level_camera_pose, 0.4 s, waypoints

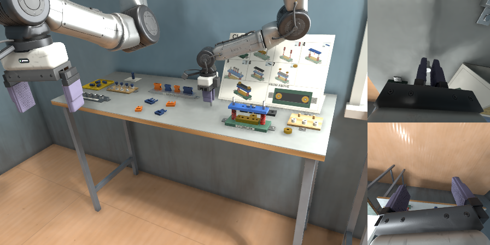R -265 185 470, 0 100 0, -99 0 16, 94. L 69 458 1075, 0 100 0, 49 0 87, 12. Base. Camera 1304, -4 47 88, 100 8 0
R434546368500600500401500516094 L517615519500600500549500587012 B500500500

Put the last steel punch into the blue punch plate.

L529598501500600499549501587000
